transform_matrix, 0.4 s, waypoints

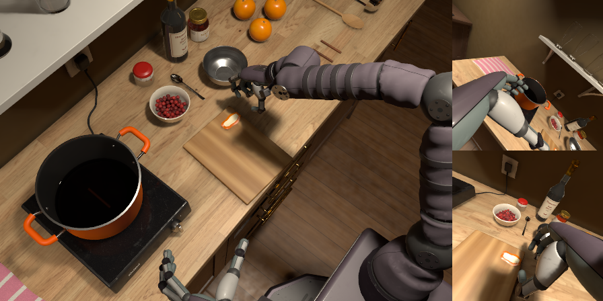R 644 -275 106, 0 24 -97, 99 -12 -3, 27, tips 15 11 125, 15 71 122, 7 35 80, -9 32 69, -22 32 62. L 405 174 406, 64 -66 -39, -66 -73 16, 114, tips 15 24 137, 21 -109 141, 4 -109 141, -13 -110 136, -28 -111 118. Camera 272 324 1190, 26 -37 -89, -78 -63 3
right matrix: 0.121 0.993 -0.004 0.644 0.964 -0.117 0.238 -0.275 0.235 -0.033 -0.971 0.106; gripper: 0.027; thumb: 0.015 0.011 0.125; index: 0.015 0.071 0.122; middle: 0.007 0.035 0.080; ring: -0.009 0.032 0.069; little: -0.022 0.032 0.062
left matrix: 0.389 -0.663 0.640 0.405 -0.152 -0.731 -0.665 0.174 0.909 0.161 -0.385 0.406; gripper: 0.114; thumb: 0.015 0.024 0.137; index: 0.021 -0.109 0.141; middle: 0.004 -0.109 0.141; ring: -0.013 -0.110 0.136; little: -0.028 -0.111 0.118

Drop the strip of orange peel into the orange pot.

right matrix: 0.052 0.999 0.004 0.668 0.989 -0.052 0.139 -0.268 0.139 -0.003 -0.990 0.053; gripper: 0.028; thumb: 0.015 0.011 0.122; index: 0.014 0.073 0.122; ring: -0.009 0.032 0.071; little: -0.022 0.032 0.063
left matrix: 0.388 -0.664 0.639 0.405 -0.152 -0.730 -0.666 0.174 0.909 0.161 -0.385 0.406
